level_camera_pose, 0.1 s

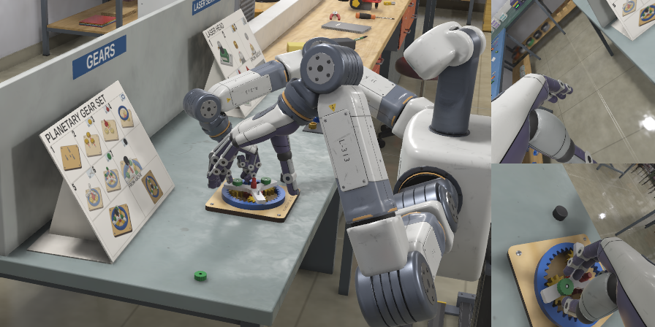R 18 767 1848, 0 100 0, 91 0 40, 28, tips 10 25 124, 25 66 125, 7 69 126, -10 40 60, -21 40 55. L 39 489 1157, 0 100 0, 96 0 -27, 96, tips 15 12 123, 21 -106 124, 4 -106 125, -13 -107 122, -28 -104 102. Camera 828, 2 37 93, 100 -5 0
R505692712500600500591500540028t500500500i500500500m500500500r500500500l500500500 L510622539500600500596500473096t500500500i500500500m500500500r500500500l500500500

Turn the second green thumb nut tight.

R504688710500600500588500547032t504498501i499504500m500502500r500500504l500500503
